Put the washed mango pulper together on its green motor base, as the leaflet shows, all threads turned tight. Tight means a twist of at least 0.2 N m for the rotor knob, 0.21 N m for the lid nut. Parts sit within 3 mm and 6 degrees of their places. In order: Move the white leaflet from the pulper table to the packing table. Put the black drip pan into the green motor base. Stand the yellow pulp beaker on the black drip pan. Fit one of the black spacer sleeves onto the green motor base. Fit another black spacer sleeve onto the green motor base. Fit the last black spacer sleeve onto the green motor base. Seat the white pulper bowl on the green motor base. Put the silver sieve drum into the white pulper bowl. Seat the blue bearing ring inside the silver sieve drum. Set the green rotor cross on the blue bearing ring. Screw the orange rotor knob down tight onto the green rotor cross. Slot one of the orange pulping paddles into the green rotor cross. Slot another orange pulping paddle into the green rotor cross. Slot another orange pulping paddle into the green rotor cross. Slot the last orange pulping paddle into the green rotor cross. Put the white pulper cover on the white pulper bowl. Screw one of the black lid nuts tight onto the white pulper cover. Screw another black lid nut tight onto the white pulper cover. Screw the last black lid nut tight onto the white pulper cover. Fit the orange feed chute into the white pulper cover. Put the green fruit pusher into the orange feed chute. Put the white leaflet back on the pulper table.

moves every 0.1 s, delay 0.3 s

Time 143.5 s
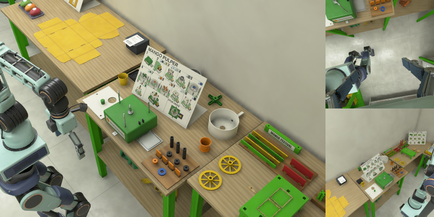C546 R418759460500600499570499428138e344679506

hold
B504498499
B514493497
B527486493
B539479490
B547475488
B551473488
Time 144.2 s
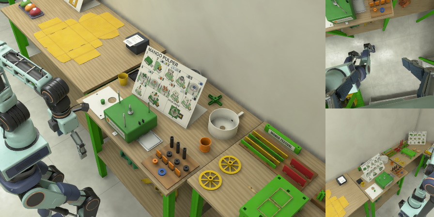C546 R422758461501600499569499428138e346679507

B550473488
B546475489
B537480490
B526486493
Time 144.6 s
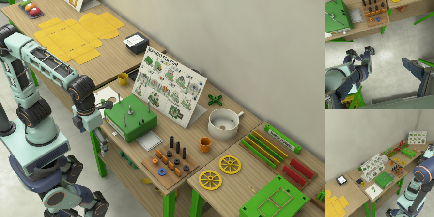C546 R443759464501600499567499426138e367679513

B513493497
hold
hold
hold
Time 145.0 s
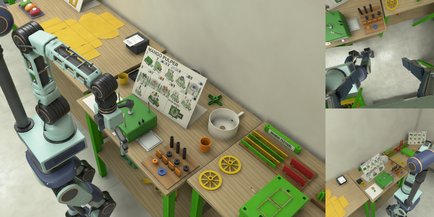C546 R458759466500600499565499424138e386679517

hold
hold
hold
hold
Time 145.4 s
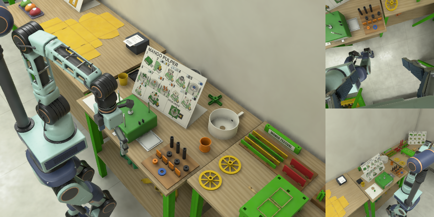C546 R458759466500600499565499424138e387679517

hold
hold
Re497500496
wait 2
R501490504500501500500e495500498
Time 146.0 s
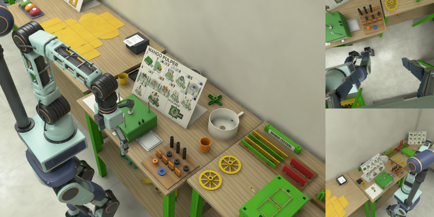C546 R458759466500600499565499424138e387679517

R504481509500502500460
R503486508500502500460
R501496503500501500460
R500500501500500500460
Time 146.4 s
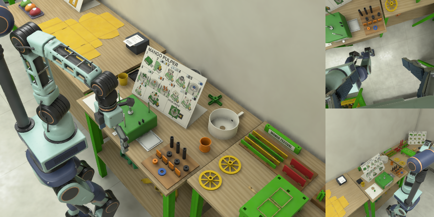C546 R459756467501600499564499423138e385679516

R500500500500500500460
R500500500500500500460
R500500500500500500465
R500500500
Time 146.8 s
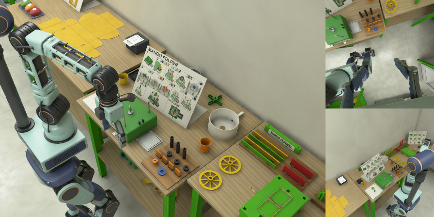C546 R459753469501600499563499422092e384679516

hold
hold
hold
hold
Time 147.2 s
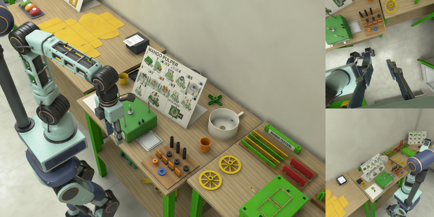C546 R459753469501600499563499422050e384679516

hold
R500500500500500500460
R500500500500500500460
R500500500500500500460
R500500500500500500460
R500500500500500500468
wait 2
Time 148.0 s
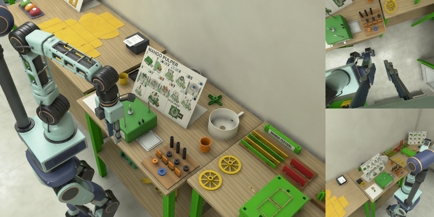C546 R459753469501600499563499422026e385679516

hold
hold
hold
R506501509501502500540
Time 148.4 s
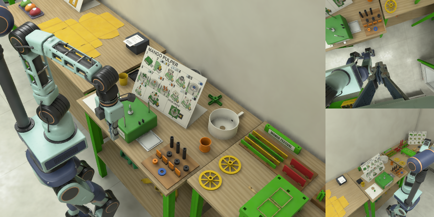C546 R459753469501600499563499422000e385679516

R514503520501505500540
R524505534501508499540
R532507544501511499540
R536508550501512499530
R537508552501513499500
